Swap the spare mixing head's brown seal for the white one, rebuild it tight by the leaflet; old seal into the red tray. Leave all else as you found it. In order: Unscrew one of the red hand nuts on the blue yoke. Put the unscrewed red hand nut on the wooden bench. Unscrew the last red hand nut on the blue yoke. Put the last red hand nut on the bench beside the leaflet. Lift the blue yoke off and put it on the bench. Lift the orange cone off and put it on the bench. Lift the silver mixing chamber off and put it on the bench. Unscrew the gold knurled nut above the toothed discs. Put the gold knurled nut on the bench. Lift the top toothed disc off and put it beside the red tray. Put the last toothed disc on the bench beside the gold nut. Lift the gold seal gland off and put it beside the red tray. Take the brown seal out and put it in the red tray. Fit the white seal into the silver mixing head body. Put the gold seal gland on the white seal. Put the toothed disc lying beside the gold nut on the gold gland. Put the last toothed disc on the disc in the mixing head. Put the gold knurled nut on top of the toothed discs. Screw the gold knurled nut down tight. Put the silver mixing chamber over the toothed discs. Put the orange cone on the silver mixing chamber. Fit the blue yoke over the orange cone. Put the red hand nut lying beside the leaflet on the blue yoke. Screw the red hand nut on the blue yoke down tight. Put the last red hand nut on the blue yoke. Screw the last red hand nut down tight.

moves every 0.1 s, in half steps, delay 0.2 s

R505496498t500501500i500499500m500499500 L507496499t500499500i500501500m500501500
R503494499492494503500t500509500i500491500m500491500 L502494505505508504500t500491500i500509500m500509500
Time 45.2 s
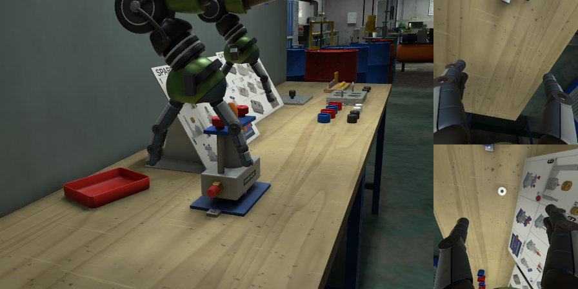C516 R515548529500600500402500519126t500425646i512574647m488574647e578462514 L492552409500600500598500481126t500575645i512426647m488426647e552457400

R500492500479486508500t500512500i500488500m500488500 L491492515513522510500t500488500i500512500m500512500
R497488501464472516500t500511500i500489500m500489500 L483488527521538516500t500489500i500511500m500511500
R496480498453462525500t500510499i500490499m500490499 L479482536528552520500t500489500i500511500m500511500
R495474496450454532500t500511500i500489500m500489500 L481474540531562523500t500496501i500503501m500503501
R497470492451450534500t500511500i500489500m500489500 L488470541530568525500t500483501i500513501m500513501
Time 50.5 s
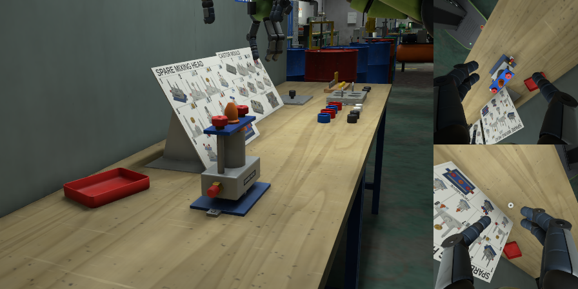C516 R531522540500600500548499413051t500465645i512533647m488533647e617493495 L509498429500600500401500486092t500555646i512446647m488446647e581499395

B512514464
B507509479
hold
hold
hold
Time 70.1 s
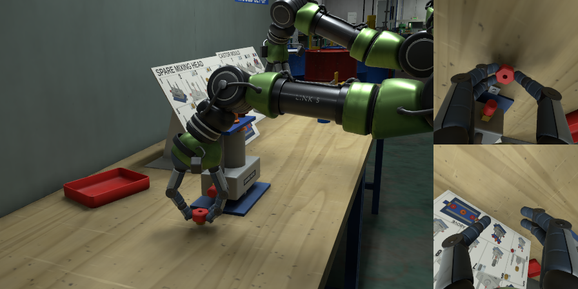C516 R540550552500600499534499406051t500465645i512533647m488533647e617521494 L490587432501600500400501505024t500521645i512481647m488481647e583527389

hold
hold
Lt500492498i500507498m500507498
Lt500497499i500503499m500502499
Lt500501500i500499500m500499500
Lt500502500i500498500m500498500
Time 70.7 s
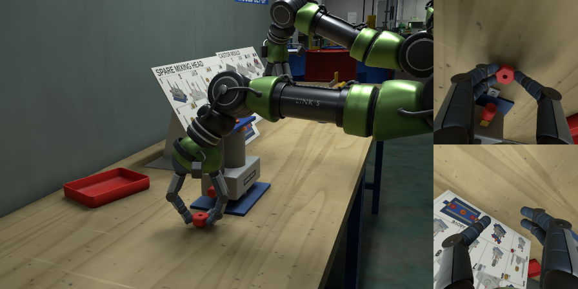C516 R540550552500600499534499406051t500465645i512533647m488533647e617521494 L490588432501600500400501505024t500522645i512480647m488481647e583527388

Lt500503500i500497500m500497500
Lt500504500i500496500m500496500
Lt500512500i500487500m500487500
Lt500519500i500480500m500480500
Lt500525500i500475499m500475499
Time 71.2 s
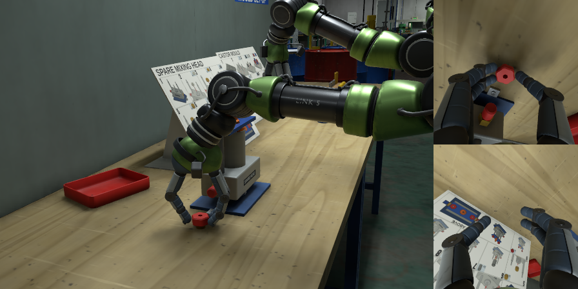C516 R540550552500600499534499406051t500465645i512533647m488533647e617521494 L490588432501600500400501505033t500526645i512476647m488476647e583527388

Lt500521500i500478499m500478499
hold
Lm500492500
Li500497500
Lt500501500
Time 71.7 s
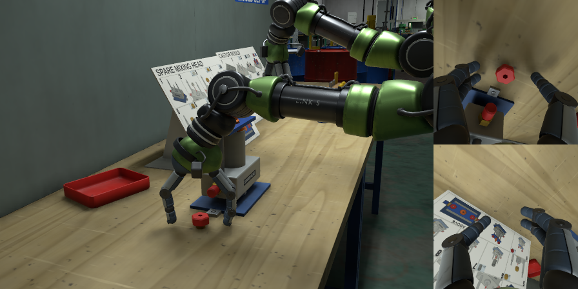C516 R540550552500600499534499406051t500465645i512533647m488533647e617521494 L490588432501600500400501505089t500554646i512448646m488448646e583527388

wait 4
L501494498
L501470498
L501442498
L503420499
L503410499
L503408499
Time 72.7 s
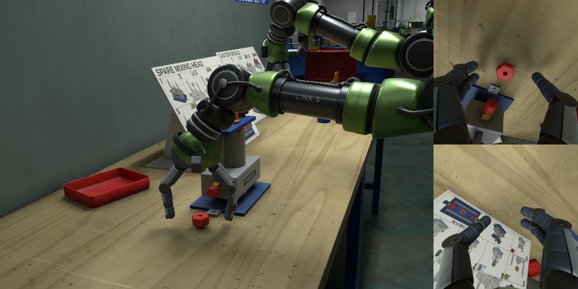C516 R540550552500600499534499406051t500465645i512533647m488533647e617521494 L490584432501600500400501505092t500555646i512446646m488446647e583527388

L500406500
L502408501
L502408501
L504406502
L508408511
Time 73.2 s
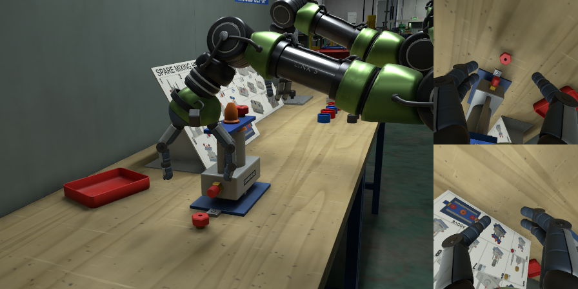C516 R540550552500600499534499406051t500465645i512533647m488533647e617521494 L490564432501600500400501505092t500555646i512446646m488446647e581527389

L525420536500504500500
L542436566500506500500
L558456593500508500500
L567470608500508500500
L572480615500510500500
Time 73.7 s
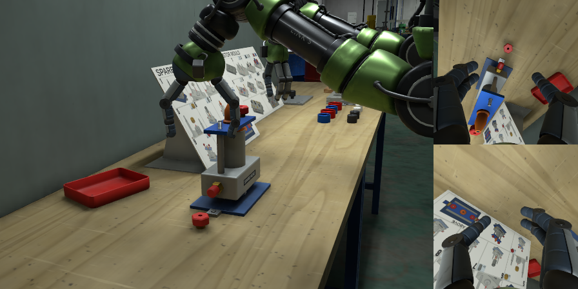C516 R540550552500600499534499406051t500465645i512533647m488533647e617521494 L493546437500600500400500507092t500555646i512446646m488446647e575528392

L574482616501510498500
L574482616501510498500
L572482615501510498500
L572482615500510500500
L571486613500508500500
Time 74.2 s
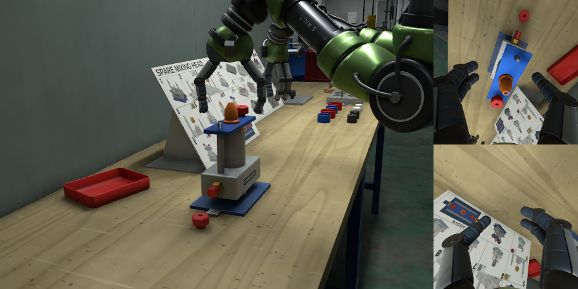C516 R540550552500600499534499406051t500465645i512533647m488533647e617521494 L508541462500600500401500513092t500555646i512446647m488446647e570527399

L562508595502508501500
L547534570
L526546539503504499500
L513542515
L504526502
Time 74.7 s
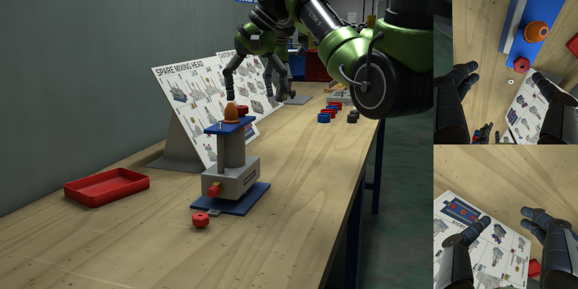C516 R540550552500600499534499406051t500465645i512533647m488533647e617521494 L521541484499600500402499519092t500555646i512446646m488446647e568526410

hold
hold
L501498498500500500500
hold
L501498498
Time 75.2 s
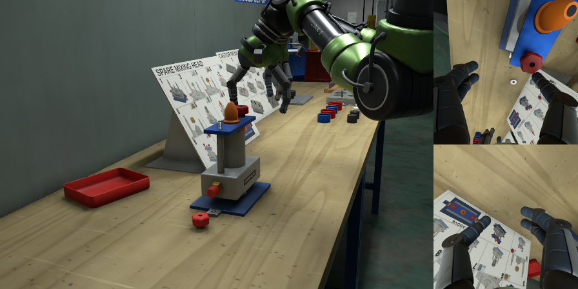C516 R540550552500600499534499406051t500465645i512533647m488533647e617521494 L523547487500600500402500520092t500555646i512446646m488446647e568526409

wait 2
L506500496
L512500493
L510500487
L505498480
L491498472
L485498462
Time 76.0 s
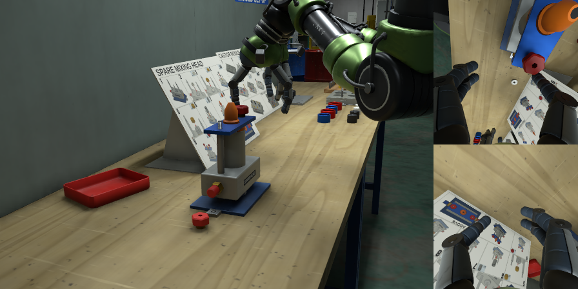C516 R540550552500600499534499406051t500465645i512533647m488533647e617521494 L524547486500600500402500520092t500555646i512446647m488446647e569526408

L487500452
L499500445
L521500450t500495501
L535498463t500493501
L545498488t500492501
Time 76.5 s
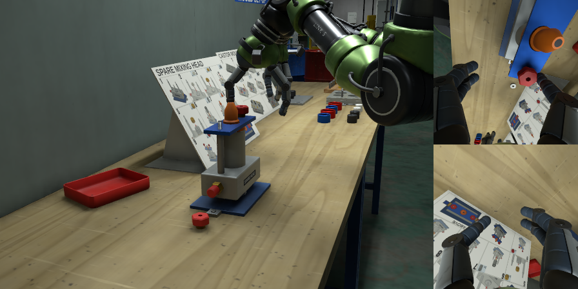C516 R540550553500600499534499406051t500465645i512533647m488533647e617521494 L521547479500600500402500521098t500561645i512446647m488446647e570527403

L548498511t500490501
L541498535t500490501
L528498553
L505500560
L483500551t500504500
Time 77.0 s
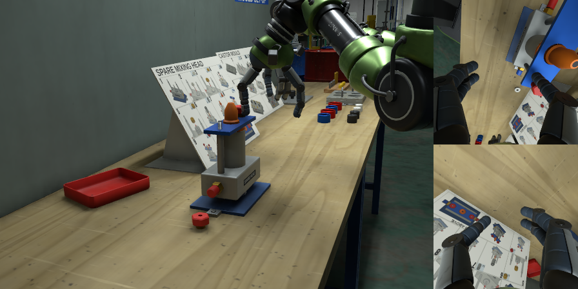C516 R540550551500600500534500406051t500465645i512533647m488533647e617521494 L529546474500600500402500518089t500551646i512446647m488446647e573527398

L466500530t500506500
L456498508t500508500
L458498481t500508499
L464498463t500509499
L481500447t500507499
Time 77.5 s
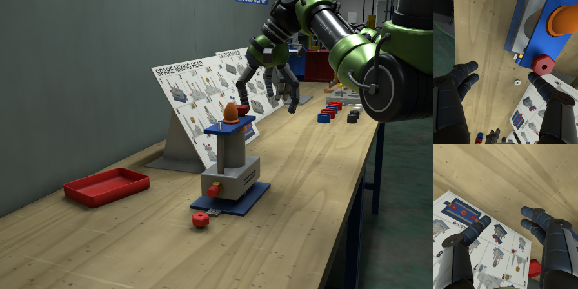C516 R541550553500600499534499406051t500465645i512533647m488533647e617521494 L526547485500600500402500520086t500549646i512446647m488446647e570526407

L498498442500496500500t500502500
L521498450t500499500
L534498465t500496501
L544500490t500494501
L545500512t500493501
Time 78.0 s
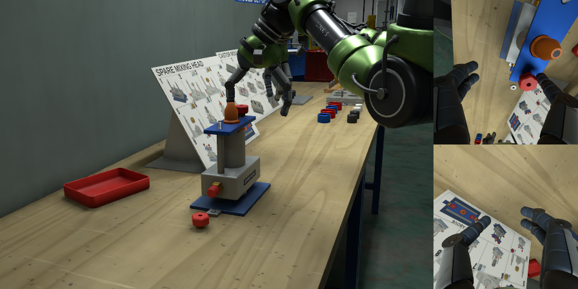C516 R540550552500600499534499406051t500465645i512533647m488533647e617521494 L522546476500600500402500520099t500562645i512446646m488446647e571527401

L539500534t500491501
L528498553t500490501
L508498563
L486500562
L467500538t500507500
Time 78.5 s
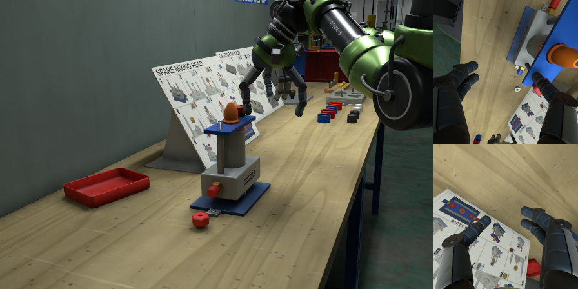C516 R540550551500600500534500406051t500465645i512533647m488533647e617521494 L530546476500600500401500516087t500550646i512446646m488446647e572527400

L456500510t500509500
L458498481t500508500
L467498462t500507499
L482498448
L499498445
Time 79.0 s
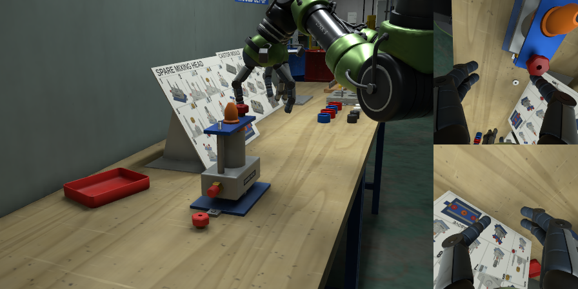C516 R540550553500600499534499406051t500465645i512533647m488533647e617521494 L524546485500600500402500520090t500553646i512446647m488446647e569526407

L519498454
L535498468t500495501
L544500490t500494501
L546500510t500492501
L540498532t500490501
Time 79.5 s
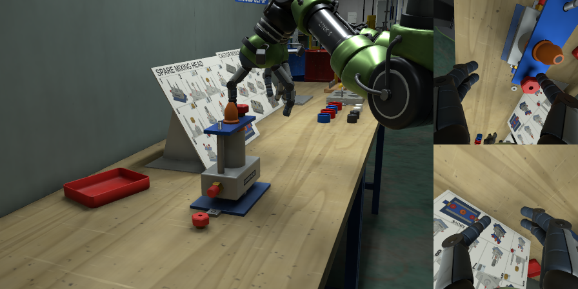C516 R540550552500600499534499406051t500465645i512533647m488533647e617521494 L524546475500600500402500520099t500562644i512446647m488446647e572527399

L529498551t500489502
L510498564t500493501
L487500560t500501500
L467500538t500507500
L458500514t500509500
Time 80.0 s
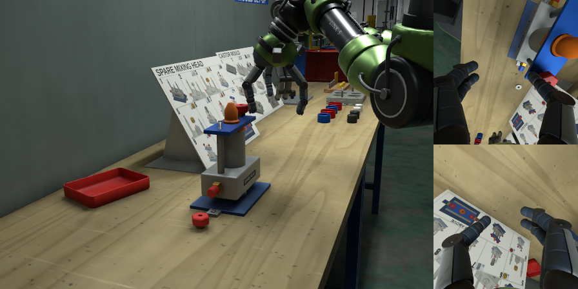C516 R541550551500600500534500406051t500465645i512533647m488533647e617521494 L530546479500600500402500517083t500546646i512446646m488446647e571527403

L469498496t500509500
L485498491t500508499
hold
Lt500504499
hold
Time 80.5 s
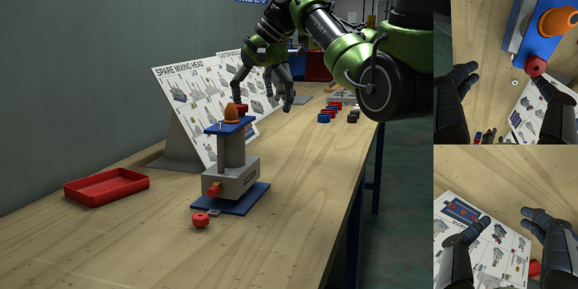C516 R540550553500600499534499406051t500465645i512533647m488533647e617521494 L524546485500600500402500520092t500554646i512446646m488446647e569526408

L500498496
L491498482t500499500
L482498467
L487498452t500498500
L500498447t500497500
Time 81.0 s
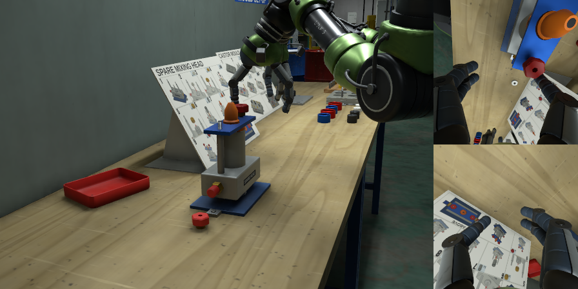C516 R540550552500600499534499406051t500465645i512533647m488533647e617521494 L523546484500600500402500520095t500558645i512446647m488446647e569526407

L522498453t500496500
L536498466t500494501
L545500488t500493501
L548500511t500491501
L539498534t500490501
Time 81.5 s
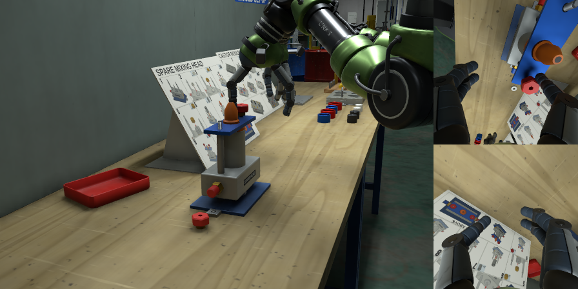C516 R540550552500600499534499406051t500465645i512533647m488533647e617521494 L524546475500600500402500519098t500561644i512446646m488446647e572527399

L528498553
L506498562t500497501
L486500553t500504501
L467500533t500507500
L456500508t500509500
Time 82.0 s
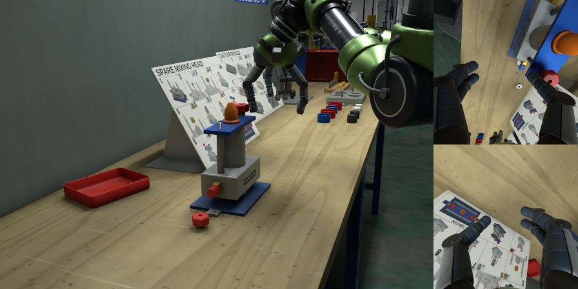C516 R541550552500600500534500406051t500465645i512533647m488533647e617521494 L530546480500600500402500518083t500546646i512446646m488446647e571527403

L457498482t500509499
L464498463t500509499
L481498447t500508499
L498498442
L520498452t500499500
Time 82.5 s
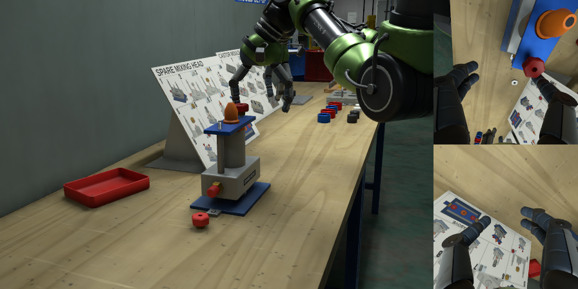C516 R541550553500600499534499406051t500465645i512533647m488533647e617521494 L523546483500600500402500521094t500557645i512446647m488446647e569527406

L535498468t500496501
L544498490t500494501
L545500512t500493501
L539498534t500491501
L528498553t500490501
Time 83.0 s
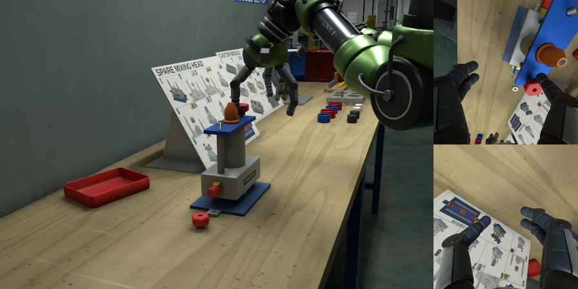C516 R540550552500600500534499406051t500465645i512533647m488533647e617521494 L525546474500600500402500519100t500563645i512446646m488446647e572527399

L508498563
L485502555
L467500533t500505500
L457500507t500506500
L460496481t500505500
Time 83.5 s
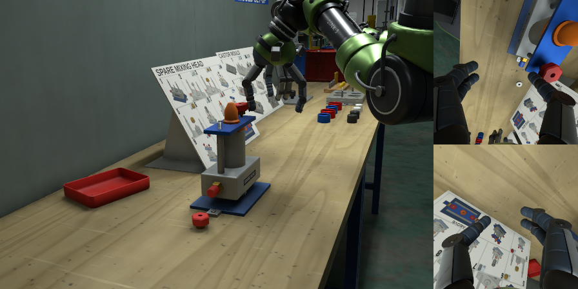C516 R541550553500600499534499406051t500465645i512533647m488533647e617521494 L530546483500600500402500519085t500548646i512446647m488446647e571527405

L467498462t500505499
L483498450
L502498448t500498500
L522498457t500496501
L536498470
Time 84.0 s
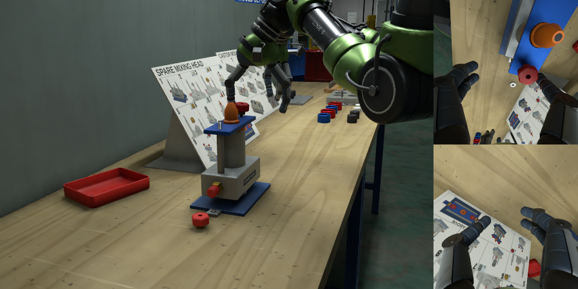C516 R540550552500600499534499406051t500465645i512533647m488533647e617521494 L521546480500600500402500520096t500559645i512446647m488446647e569527405

L544498492t500495501
L545498512t500495501
L538498533t500495500
L525500551
L503500554t500503499
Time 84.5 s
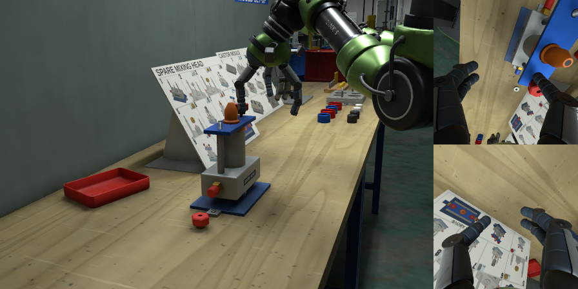C516 R540550552500600500534500406051t500465645i512533647m488533647e617521494 L527545474500600500402500518092t500555646i512446646m488446647e572527399

L484500548t500506500
L467500529t500507500
L457498507t500509499
L459498483t500506499
L467498467t500505499
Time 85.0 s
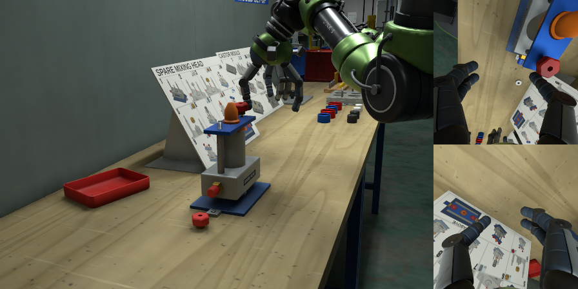C516 R541550553500600499534499406051t500465645i512533647m488533647e617521494 L528546484500600500402500520089t500552646i512446646m488446647e570527407

L481498469
Lt500499500
Lt500498501
Lt500497501
Lt500496501
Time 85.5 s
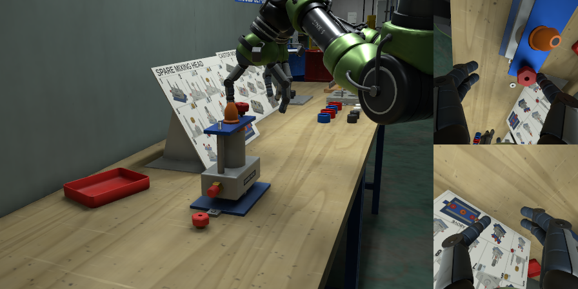C516 R540550552500600499534499406051t500465645i512533647m488533647e617521494 L521545480500600500402500520097t500559645i512446646m488446647e569527405

L501500498t500496501
Lt500495500
L501500498t500498500i500503500m500502500
L481496502t500499500i500511500m500511500
L458494509t500500501i500512500m500512500
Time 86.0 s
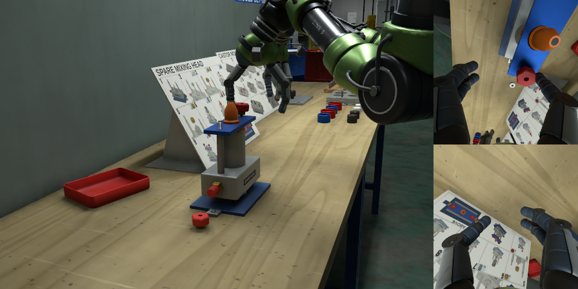C516 R540550552500600499534499406051t500465645i512533647m488533647e617521494 L521545480500600500402500520095t500558645i512446646m488446647e569527405

L447492510501500498500i500512500m500512500
L454492509t500501500i500512500m500512500
L472496503i500512500m500512500
Lt500499500i500501500m500501500
L499498497t500493501i500502500m500502500
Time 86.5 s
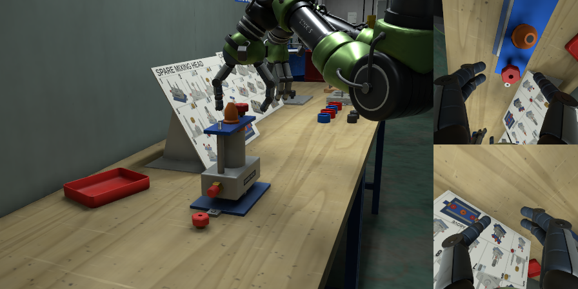C516 R540550552500600499534499406051t500465645i512533647m488533647e617521494 L514545482501600500402501520081t500558646i512460647m488459647e566526409

Lt500495500i500504500m500505500
Lt500489500i500505500m500505500
Lt500490499m500505500
Lt500489500i500502500
Lt500489500
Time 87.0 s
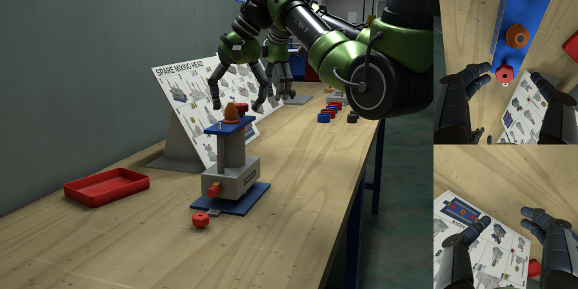C516 R541550552500600499534499406051t500465645i512533647m488533647e617521494 L512544482501600500402501520067t500552646i512468647m488467647e566526410

Lt500488500
Lt500499500i500502500m500502500
Lt500496499i500505499m500505499
Lt500495500i500503500m500503500
L503500499t500495500i500505500m500505500
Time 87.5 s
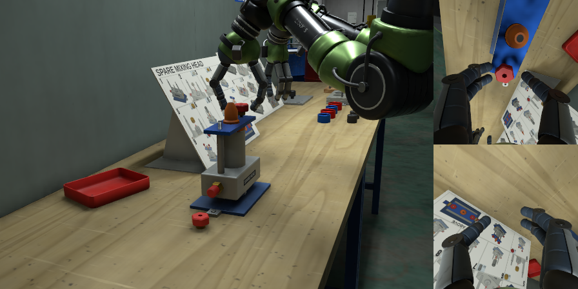C516 R540550552500600499534499406051t500465645i512533647m488533647e617521494 L512544482501600500402501520049t500536646i512470647m488470647e566526410

L503502499498502499500t500495500i500504500m500505500
Lt500495500i500505500m500505500
L501502498t500495500i500505500m500505500
Lt500495500i500504500m500505500
Lt500495500i500504500m500505500
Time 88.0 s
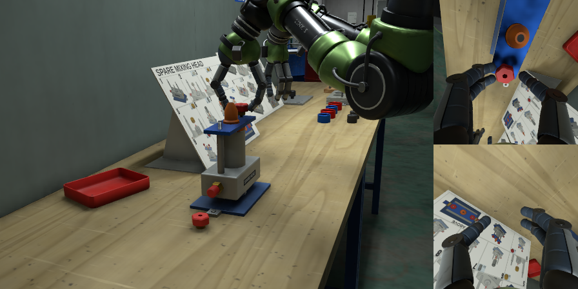C516 R540550552500600499534499406051t500465645i512533647m488533647e617521494 L512545482501600500402501520037t500530646i512476646m488476647e565526410

Lt500495500i500505500m500505500
Lt500495500i500499500m500500499
Lt500495500i500499500m500499500
Lt500497499i500503499m500504499
Lt500494498i500508498m500508498
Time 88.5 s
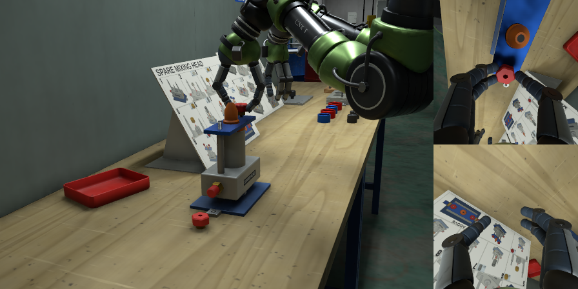C516 R541550552500600499534499406051t500465645i512533647m488533647e617521494 L512545482502600500402502521026t500524646i512480647m488480647e566526410

L503496499t500491497i500511497m500512497
L503476499t500491497
L500450500t500490496i500510497
L481446507
L458466518499502502500
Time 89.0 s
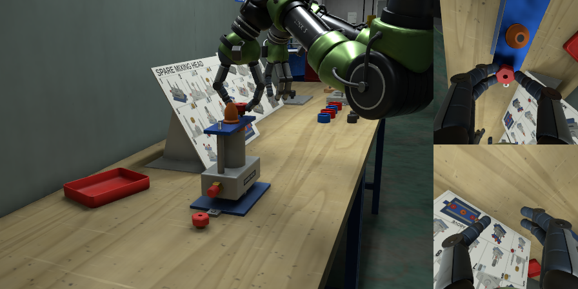C516 R540550552500600499534499406051t500465645i512533647m488533647e617521494 L512544482502600500402502521024t500522645i512481646m488481647e565526410

L434510529500504500500t500490497
L420550535500506500500
L412576536500506500500
L412588538502508501500
L415590535
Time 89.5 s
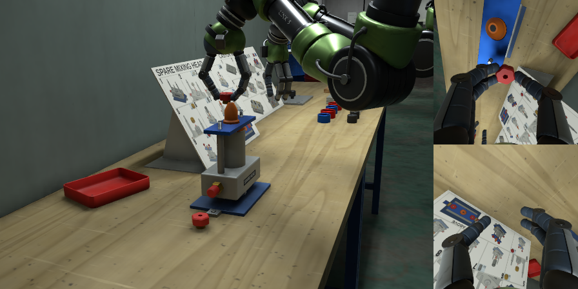C516 R540550552500600499534499406051t500465645i512533647m488533647e617521494 L502541487502600499403502522024t500522645i512481646m488481647e560523417

L422594534502506501500
L442594526501504503500
L462596515
L484594506
L496592500
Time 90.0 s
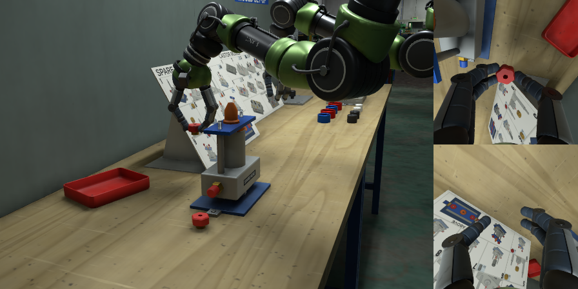C516 R540550552500600499534499406051t500465645i512533647m488533647e617521494 L484561494502600499404502527024t500522645i512481646m488482647e552520422

L501588498
L501584498
L503570499
L503552499
L503530499
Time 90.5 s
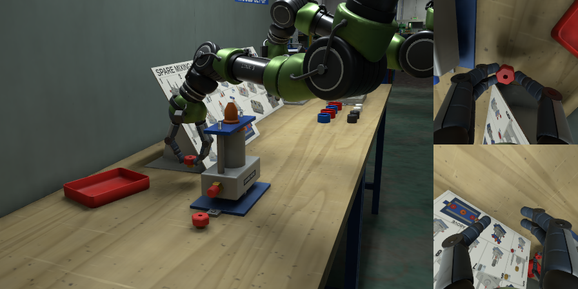C516 R540550552500600499534499406051t500465645i512533647m488533647e617521494 L482581495501600499404501527024t500522645i512481646m488482647e552520422

hold
hold
hold
hold
hold
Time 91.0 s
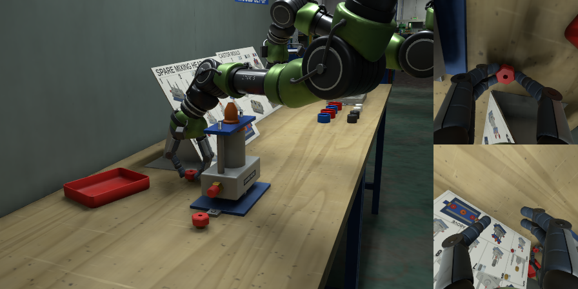C516 R540550552500600499534499406051t500465645i512533647m488533647e617521494 L482588495501600499404501527024t500522645i512481646m488482647e551520423

hold
Lt500494498i500505498m500506498
Lt500499500i500501500m500501500
Lt500501500i500499500m500499500
Lt500502500i500497500m500497500
Lt500503500i500496500m500496500
Lt500506500i500492500m500491500
Lt500514500i500485500m500484500
Lt500518500i500481500m500481500
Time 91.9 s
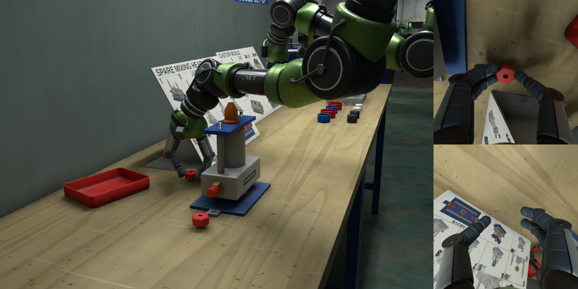C516 R540550552500600499534499406051t500465645i512533647m488533647e617521494 L482588495501600499404501527031t500525645i512478647m488478647e552520423

Lt500513500
Lt500507500
hold
Lt500501500
hold
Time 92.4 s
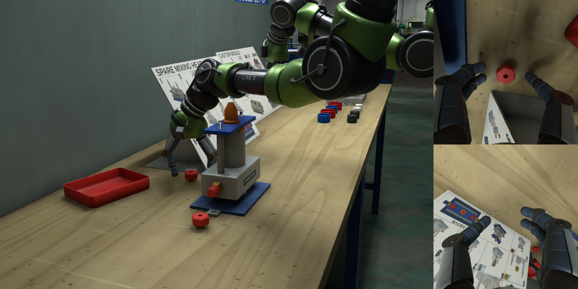C516 R540550552500600499534499406051t500465645i512533647m488533647e617521494 L482588495501600499404501527067t500543645i512458647m488458647e552520423

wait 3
L501488498
L501464498
L501436498
L501418498
L501410498
L501410498
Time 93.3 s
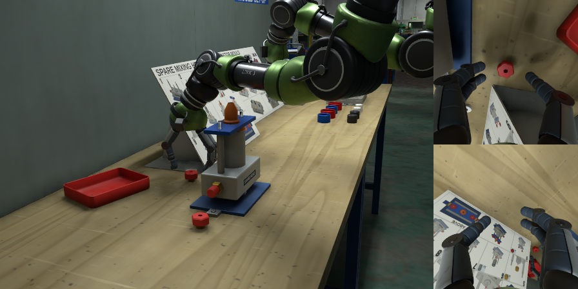C516 R540550552500600499534499406051t500465645i512533647m488533647e617521494 L482581495501600500404501527068t500543645i512458647m488458647e552520422

L503408499
L505408494500502500500
L510404483
L520402463500506500500
L531400444498508499500
